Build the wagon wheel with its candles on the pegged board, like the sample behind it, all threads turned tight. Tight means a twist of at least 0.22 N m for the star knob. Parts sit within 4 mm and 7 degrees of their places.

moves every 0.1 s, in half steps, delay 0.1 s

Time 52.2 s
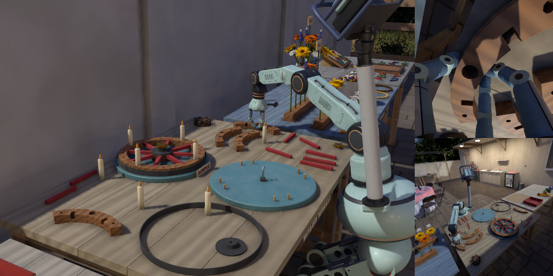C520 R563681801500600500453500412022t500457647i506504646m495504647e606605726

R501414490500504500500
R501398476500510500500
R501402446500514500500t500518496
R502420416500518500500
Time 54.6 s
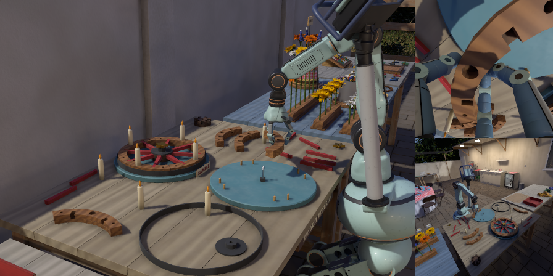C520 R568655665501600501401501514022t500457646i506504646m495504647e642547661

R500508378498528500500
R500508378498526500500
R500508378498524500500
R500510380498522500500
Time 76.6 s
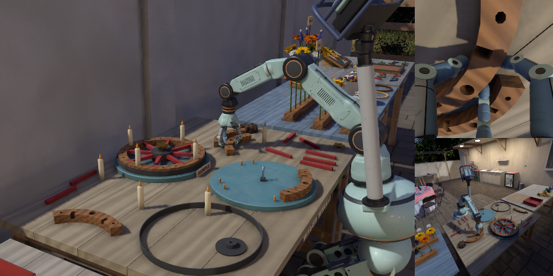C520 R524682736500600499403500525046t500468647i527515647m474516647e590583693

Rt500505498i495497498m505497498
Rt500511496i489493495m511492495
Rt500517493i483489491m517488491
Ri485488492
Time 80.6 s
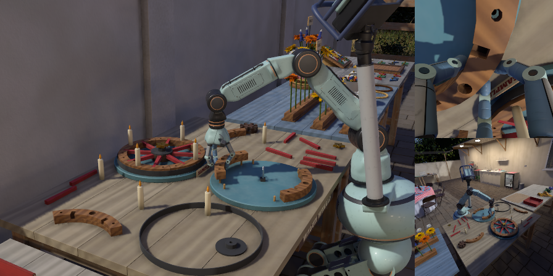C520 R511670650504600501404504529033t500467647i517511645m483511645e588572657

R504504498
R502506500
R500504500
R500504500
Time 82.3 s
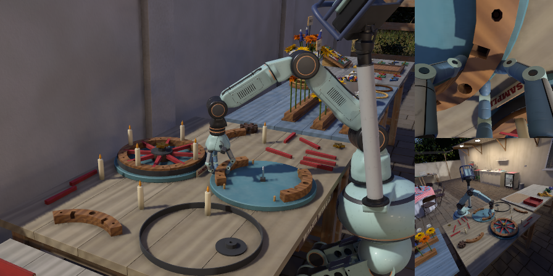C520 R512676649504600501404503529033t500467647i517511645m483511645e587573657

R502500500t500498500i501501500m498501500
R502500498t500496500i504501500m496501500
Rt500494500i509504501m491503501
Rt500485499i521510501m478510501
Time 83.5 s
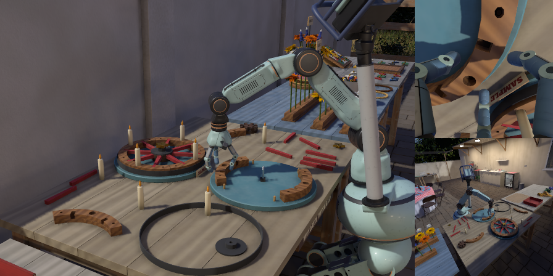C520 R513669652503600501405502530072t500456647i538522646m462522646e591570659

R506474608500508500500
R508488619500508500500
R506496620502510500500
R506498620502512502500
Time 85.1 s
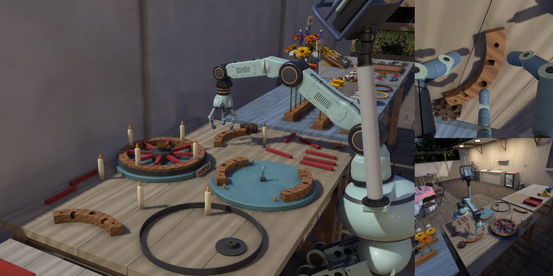C520 R518663755500600500418501558072t500456647i538522646m462522646e586598704

R504530574
R502546544502502500500
R499538518
hold
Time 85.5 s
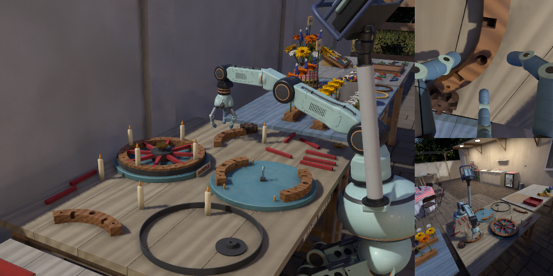C520 R519671768500600500420500560072t500456647i538522646m462522646e584613711

R498502502
hold
hold
R500524500
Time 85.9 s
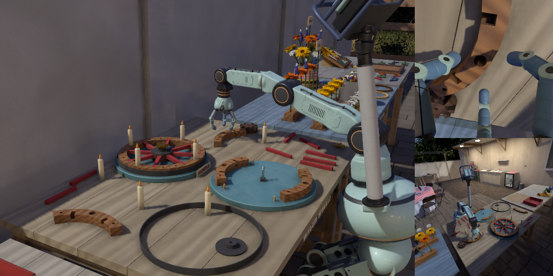C520 R518672769500600500420500560072t500456647i538522646m462522646e584614712

R500546500
R500548500498502500500
R498538500
R500522500
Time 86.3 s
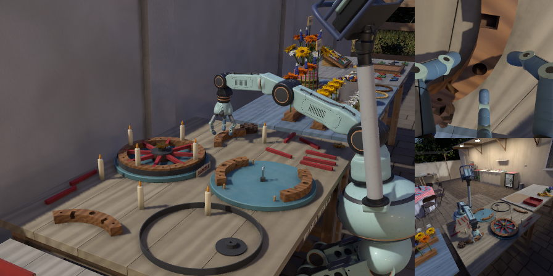C520 R518680769500600500421500561072t500456647i538522646m462522646e584615712

R500506500
hold
hold
Rt500505500i496498500m504497500
hold
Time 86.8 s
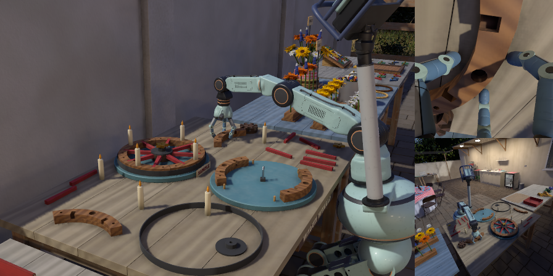C520 R518682769500600500421500561072t500456647i538522646m462522646e584615712

Rt500505500i496498500m504497500
Rt500505500i496498500m504498500
Rt500505500i496498500m504498500
Rt500505500i496498500m504498500
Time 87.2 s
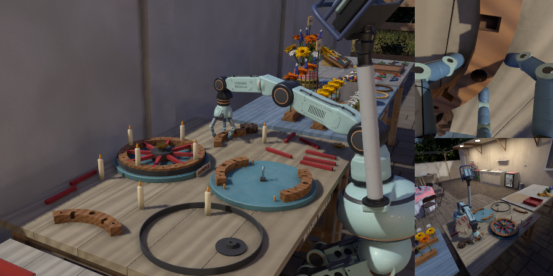C520 R518682769500600500421500561060t500462647i533519646m467519647e584615712

Rt500505500i496498500m504498500
Rt500505500i496498500m504498500
Rt500505500i496498500m504498500
Rt500501500i496498500m504497500
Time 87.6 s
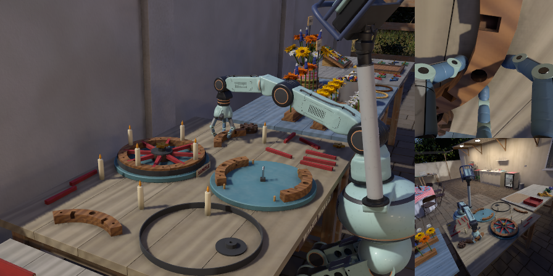C520 R518682769500600500421500561050t500468647i529517646m471517647e584615712

Rt500499500i496498500m504497500
Rt500503499i498498499m503498499
Rt500511497i492495497m509494497
Rt500517494i486491494m515491493
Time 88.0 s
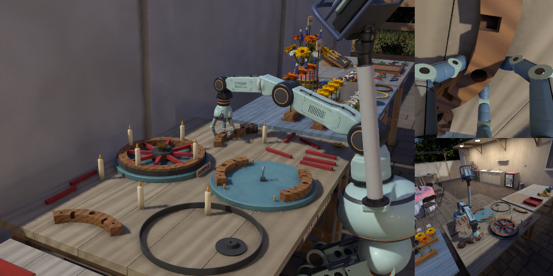C520 R518682769500600500421500561045t500468647i526515646m475515646e584615712

R500496500t500518493i484489493m516489492
R502474496500502500500t500519493i487488494m513488493
R505452486500506500500i492488495m508487495
R514448459500516500500t500518494i494488496m506487496
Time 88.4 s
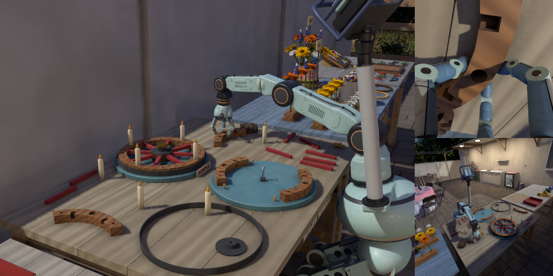C520 R519678768500600500421500562034t500470646i518515644m483515644e585611711

R526454429500524500500i495487496m505487496
R535464406498530500500
R540478396498538500500t500519493i496487496m504486496
R542488392496544500500
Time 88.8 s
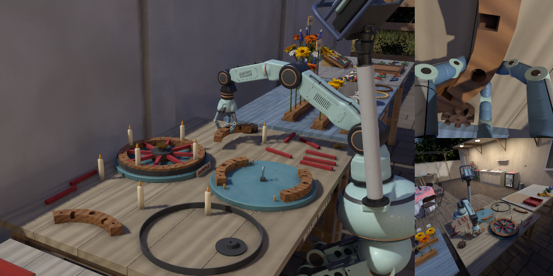C520 R524670752499600500435500576034t500469647i518514644m482514644e592584697

R542490390496546500500i497487497m503486497
R540492390494550500500
R540492388494552498500
R540492392494552498500i498486496m502486496
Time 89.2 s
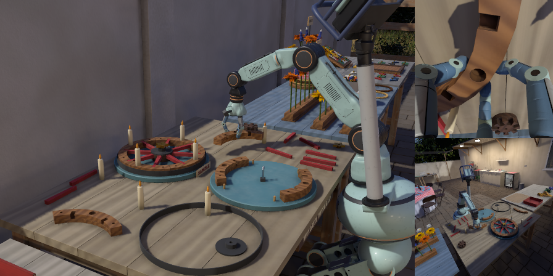C520 R533668728498600498466501594035t500469647i518513644m482513644e602568684

R540490390494552498500
R540490392494552498500t500520492i499486497
R540492392494550498500i500486497m501486497
R540492392496548498500
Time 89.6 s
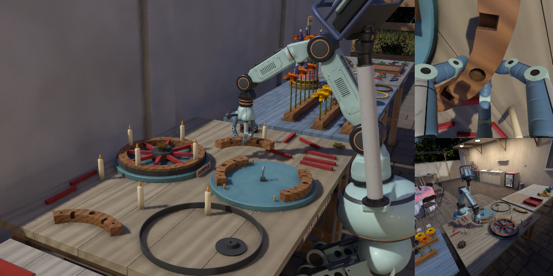C520 R542666705497600496505504600035t500468647i518512644m482513644e612558673

R540490392496546498500
R540490396494540500500
R537492398494534500500
R531492411496526498500
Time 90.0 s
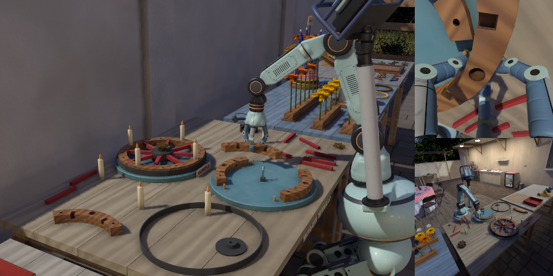C520 R551664681496600495536506593035t500468647i519512644m482512644e624552665

R524494433496518498500
R514496463498510498500
R505498486498504500500
hold
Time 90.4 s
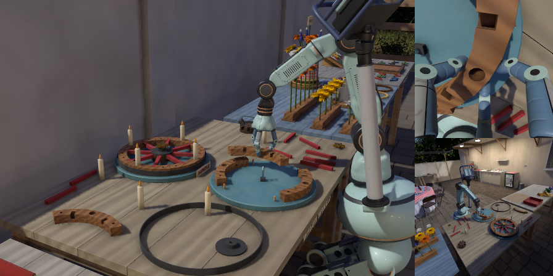C520 R555663669497600495546506588035t500468647i519512644m482512644e628550663

hold
R526506509
R553512519500500500500
R571514524502500498500
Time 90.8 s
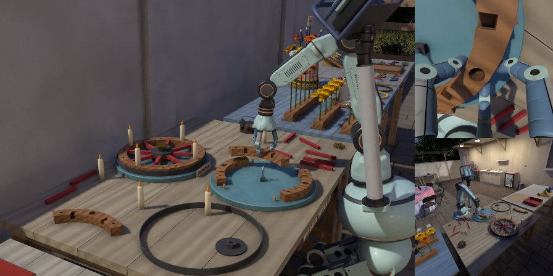C520 R559665670497600494547507588035t500468647i519512644m482512644e631549662

R573516526
R559522521t500522491i499488497m500487497
R539522514500502500500
R520514507
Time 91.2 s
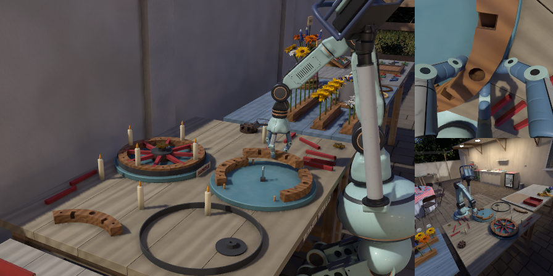C520 R573669675497600495547506588035t500468647i519512644m482512644e637548661

hold
hold
hold
R498500500502500498500
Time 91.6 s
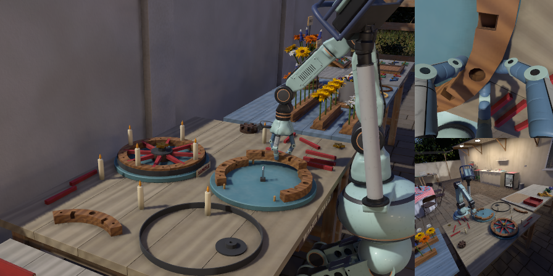C520 R574670676497600495547506588035t500468647i519512644m482512645e637548661

R496500496502500496500
R496502496
R498504498
R500504500
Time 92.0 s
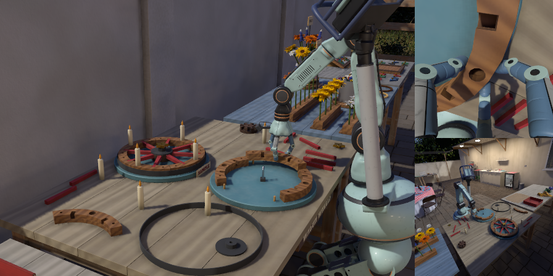C520 R573670675499600496547504588035t500468647i519512644m482512645e636548661

R500504500
R500506500
R500506500
R500508500
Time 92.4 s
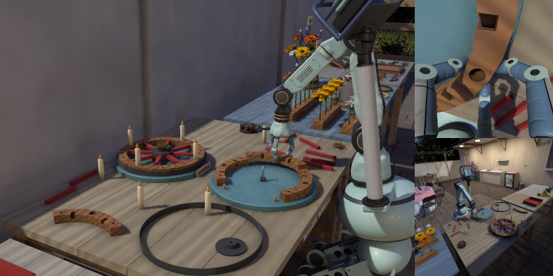C520 R574672675499600496547504588035t500468647i519512644m482512645e635549662

R500508500
R500510500
R500510500
R500510500
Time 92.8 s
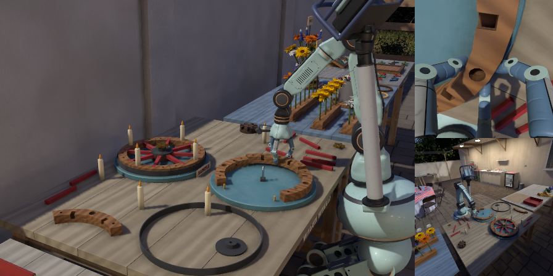C520 R574674675499600496547504588035t500468647i519512644m482512645e633549662

R500510500
R500510500
hold
hold
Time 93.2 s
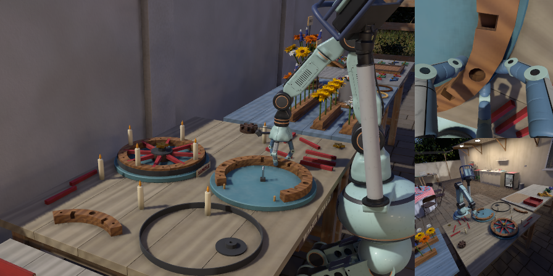C520 R574676675499600496547504588035t500468647i519512644m482512645e632549663

Rt500520493i497492498m503491498
R498500500t500509497i499496499m501496499
R498500498t500499500i501500500m499500500
Rt500497500i503501500m497501500
R498500498t500495500i505501500m496501500
Rt500488499i516507501m484507501
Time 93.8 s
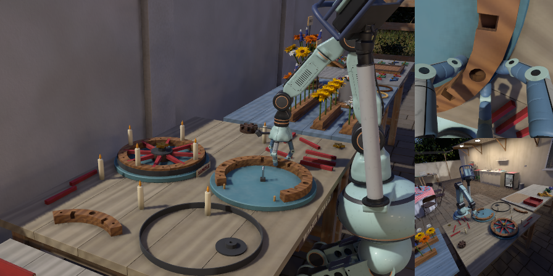C520 R573676675499600496547504588039t500466647i520514644m480515645e632549663

Rt500478499i530514501m469514500
R500496498t500475499i535518500m463518499
R500472500t500483500i522512500m477512500
R497446510t500493500i509505500m491505500
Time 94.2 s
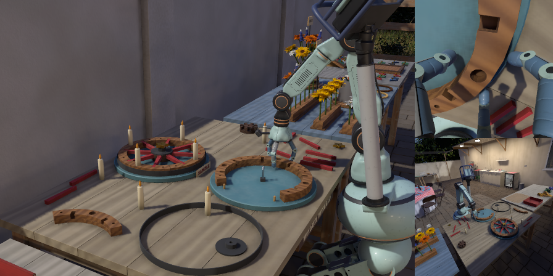C520 R573675675499600496547504588099t500442646i550529646m450529646e633549662

R492434542m500500501
R488438577m502499501
R483454603502502498500
R480470613
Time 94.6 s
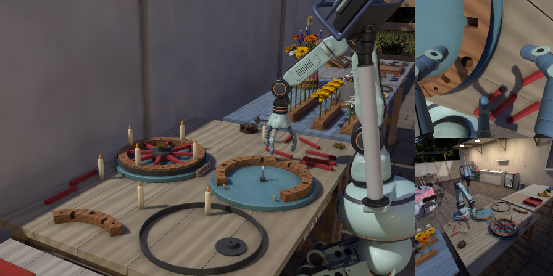C520 R571662687498600496548505588107t500439647i554531646m446531646e636548661

R478480619
R477486623502502500500
R479490623504504500500
R480490621
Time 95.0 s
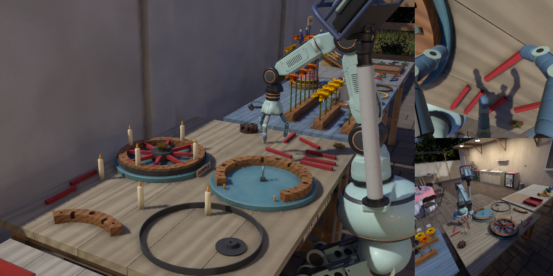C520 R566657712499600496549504587107t500439647i553531646m447531647e626552670

R478490621504502498500
R478490621
R477490623502502500500
R480490621502504500500
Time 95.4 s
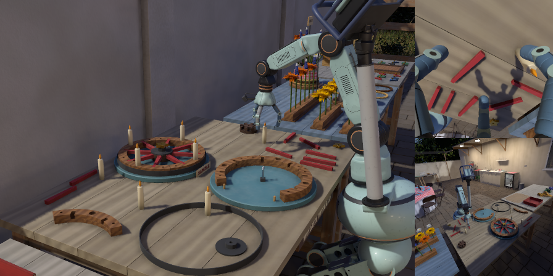C520 R562655738500600497550502586107t500439647i553531646m447531647e616559684

R480492621504504500500
R478494619
R478496619504502500500
R480502621
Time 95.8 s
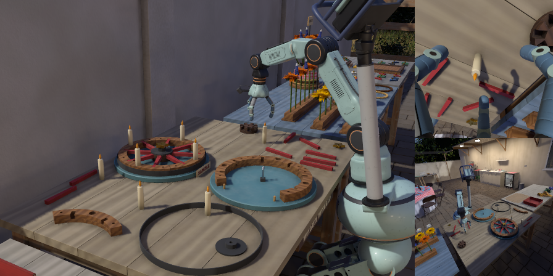C520 R557653765500600498552502585107t500439647i553531646m447531647e608573701

R480510615502502500500
R478520607502502500500
R483544591
R488570575
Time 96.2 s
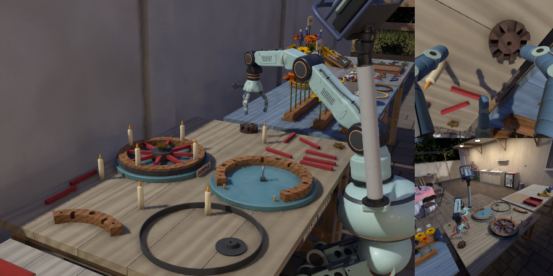C520 R553656789500600499553501585107t500439647i553531646m447531647e602598720

R491578550
R493574524
R494546506
R496518500
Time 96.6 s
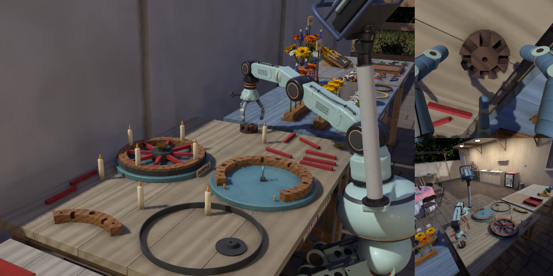C520 R552672798500600499554501584107t500439647i553531646m447531647e601613726

hold
hold
R502524500
R504548500502502500500
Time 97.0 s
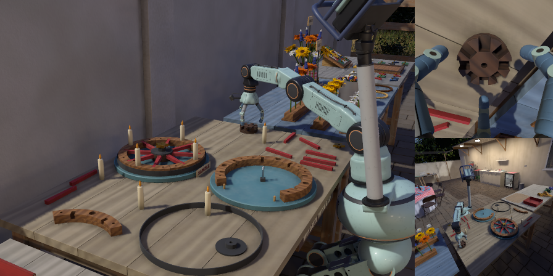C520 R551673798500600500554500584107t500439647i553531646m447531647e601612726

R502552500
R500538500500500500500
R500522502
hold
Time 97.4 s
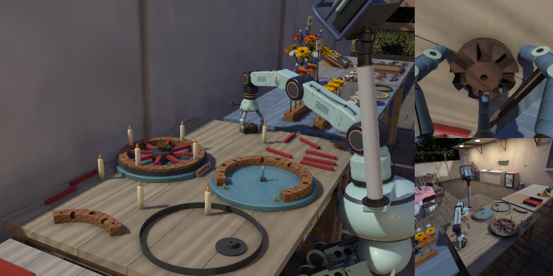C520 R552683798500600500554500584107t500439647i553531646m447531647e600612726

hold
hold
Rt500504500i495497500m504498500
hold
Ri495497500m504498500
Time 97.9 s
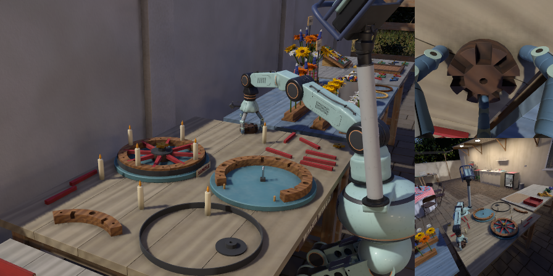C520 R552683798500600500554500584101t500442647i550529646m449529647e600612726

Rt500502500i495497500m504498500
Rt500502500i495497500m504497500
Rt500497500i495497500m504497500
Ri495497500m504497500
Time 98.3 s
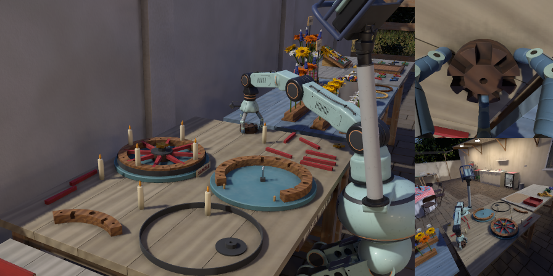C520 R552683798500600500554500584093t500443647i545526646m453527647e600612726

Rt500499500i499500500m501500500
Rt500506500i494497500m506497500
Rt500513500i487493499m514493499
Rt500518498i479488496m522488496
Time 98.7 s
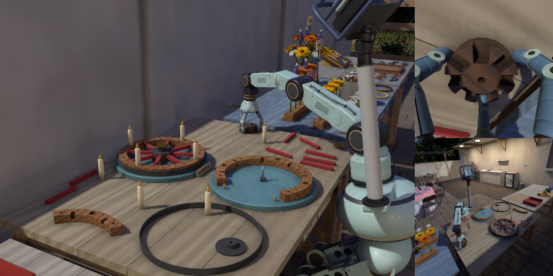C520 R552683798500600500554500584089t500444647i543525646m455526647e600612726

Rt500517499i478488496m522488496
R498486494
R497462486500498500500
R490448461500496500500
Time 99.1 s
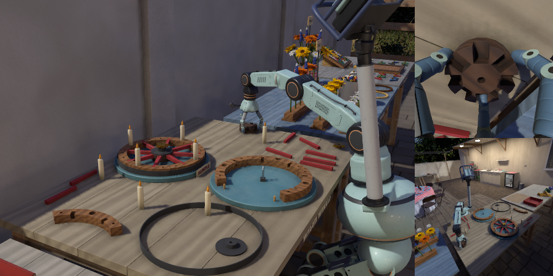C520 R552680796500600500553500584086t500446647i542524646m456525647e600609724

R482452425500492500500
R476464395500488500500
R474478380500486500500
R478486379500486498500
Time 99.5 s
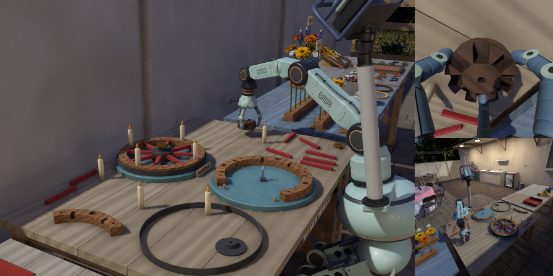C520 R547672776500600501547500588086t500446647i542524646m456525647e600588710

R482488379500484498500
R484488379498482500500
R488488377498482500500
R492490377498482500500
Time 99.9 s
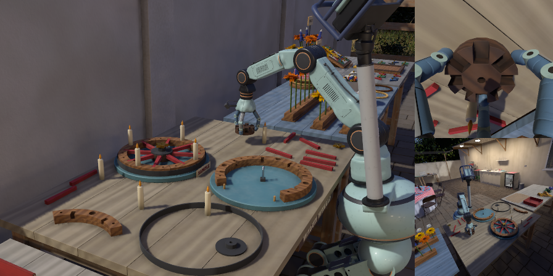C520 R544670753500600501536499593086t500446647i542524646m456525647e601576698

R495490376498480500500
R498488378498478500500
R501488376498478498500
R504488378498480498500
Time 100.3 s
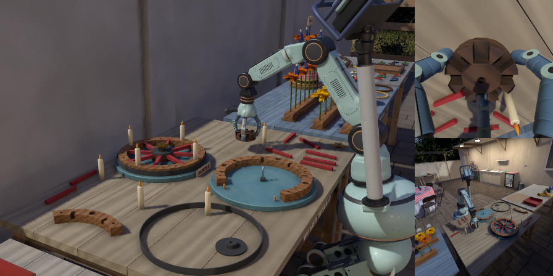C520 R543667723500600501520499598086t500446647i542524646m456525647e608563680

R508488378498480500500
R512488378498480500500
R516488379498480500500
R518488379498480500500
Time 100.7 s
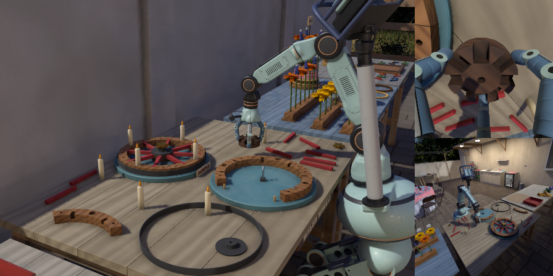C520 R546665696500600501504499600086t500446647i542524646m456525647e616556669

R522488379498482500500
R524488381498484498500
R528488381498484498500
R530488381498484500500
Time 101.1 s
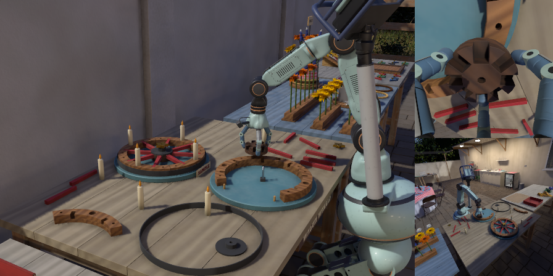C520 R551662670500600502491498600086t500446647i542524646m456525647e624551663

R532488386496488500500
R531490400496490498500
R526492419498494498500
R517496449498496500500
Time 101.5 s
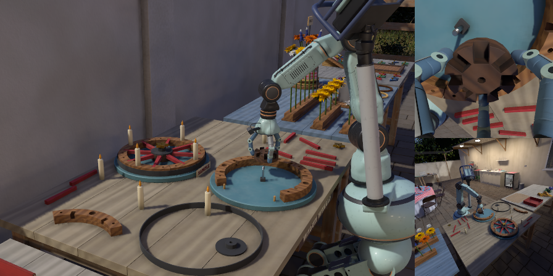C520 R558660648500600501483499599086t500446647i542524646m456525647e630550661

R507498478
hold
hold
R479500475
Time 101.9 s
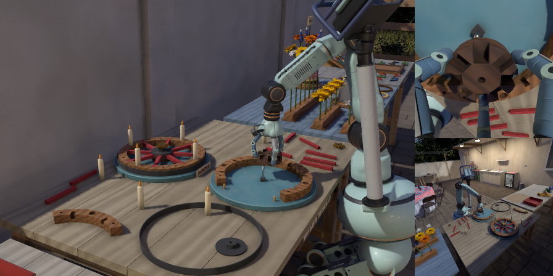C520 R559660646500600500482500598086t500446647i542524646m456525647e631549661

R462502452
R466518458
R481530477
R492522492
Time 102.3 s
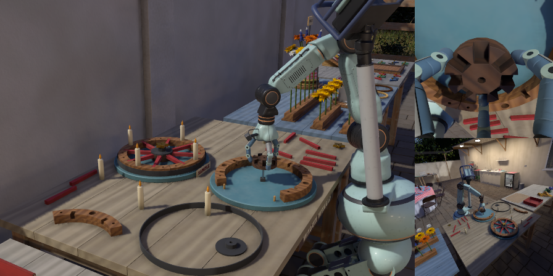C520 R553663638500600500482500598086t500446647i542524646m456525647e622552658

Ri478489495m522488496
R500500500
hold
hold
R502504502
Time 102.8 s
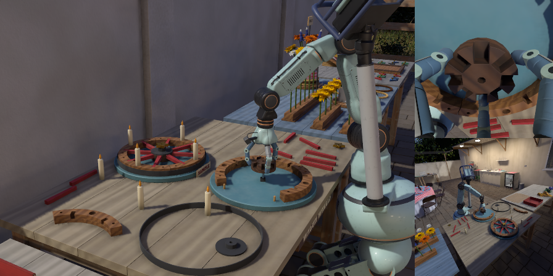C520 R553664637500600500482500598086t500446647i542525646m456525647e622552658

R502508502
R500508500
R500506500
R500506500
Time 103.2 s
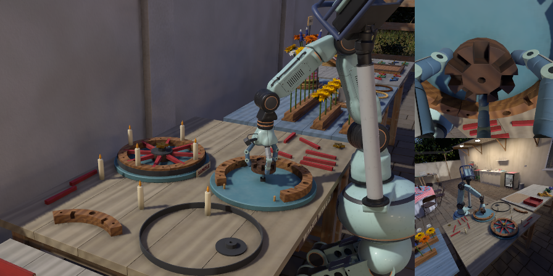C520 R553666637500600500482500598086t500446647i542525646m456525647e621552658

R500508500
R500508500
R500510500
R500512500
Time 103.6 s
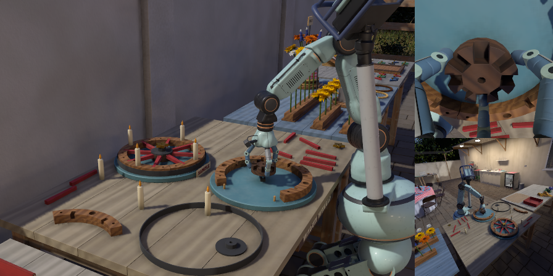C520 R553668637500600500482500598086t500446647i542525646m456525647e620553658

R500512500
R500510500
R500510500
R500510500
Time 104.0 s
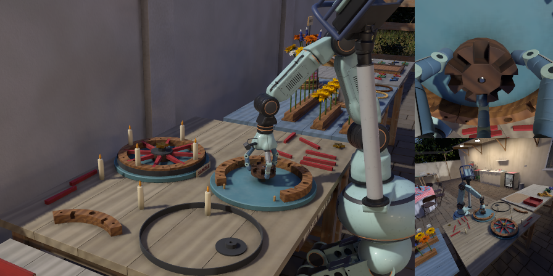C520 R553671637500600500482500598086t500446647i542525646m456525647e618553657

R500510500
R500512500500502500500
R500512500
R500510500
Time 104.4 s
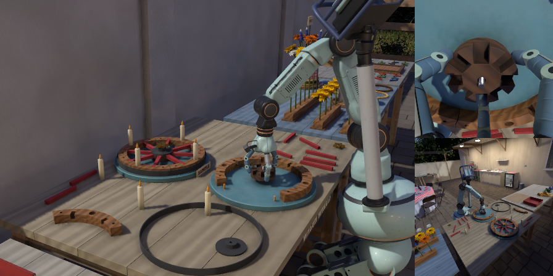C520 R553673637500600500483500599086t500446647i542525646m456525647e617554657

R500508500
R500508500
R500508500m522489496
R500510500
